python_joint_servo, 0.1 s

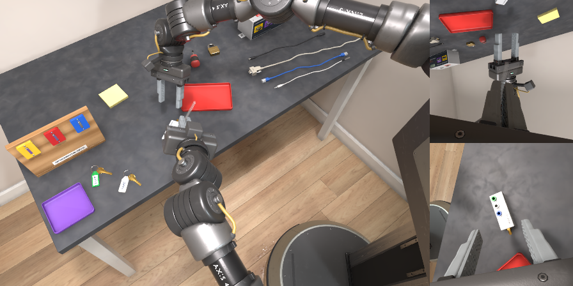R joints 92 29 -136 41 -36 55 -118, 684 -375 124, 6 44 -90, 91 -40 -13, 55. L joints 63 0 -58 74 -45 -14 35, 606 -205 261, 26 -87 -42, 93 10 36, 4. Torso joints 783. Camera 502 226 888, 4 -52 -86, -100 -7 0
right.servo_j([1.601, 0.504, -2.367, 0.715, -0.636, 0.951, -2.062])
right.gripper.move(0.055)
left.servo_j([1.098, -0.005, -1.010, 1.299, -0.779, -0.253, 0.612])
left.gripper.move(0.004)
torso.move(0.783)

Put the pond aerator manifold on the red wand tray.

right.servo_j([1.543, 0.560, -2.302, 0.787, -0.529, 0.855, -2.143])
left.servo_j([1.092, -0.011, -0.956, 1.204, -0.797, -0.094, 0.620])
left.gripper.move(0.000)
